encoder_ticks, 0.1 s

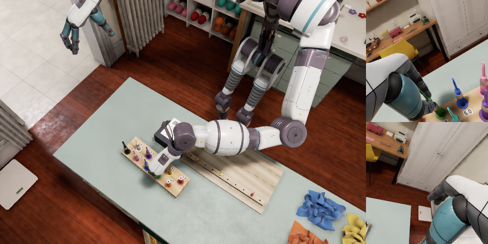R joints 95 46 -49 97 57 -104 47, 750 -292 586, -1 0 -100, 98 -20 -1, 119, tips 21 -13 152, 30 130 154, 6 130 155. L joints 59 26 -51 86 24 -69 53, 835 84 133, 7 -12 -99, -99 -10 -6, 0, tips 21 -44 153, 24 -70 155, 8 -55 79. Torso joints 550. Base. Camera 1027 415 1242, -35 -33 -87, -70 72 1
3129,2569,1485,3149,2698,867,2577,119,21,-13,152,30,130,154,6,130,155,2718,2344,1467,3026,2323,1257,2652,0,21,-44,153,24,-70,155,8,-55,79,550,0,0,2048

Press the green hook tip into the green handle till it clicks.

3129,2569,1485,3150,2698,866,2578,119,21,-13,152,30,130,154,6,130,155,2714,2342,1466,3023,2319,1262,2653,0,24,-63,146,28,-51,147,8,-55,79,550,0,0,2048
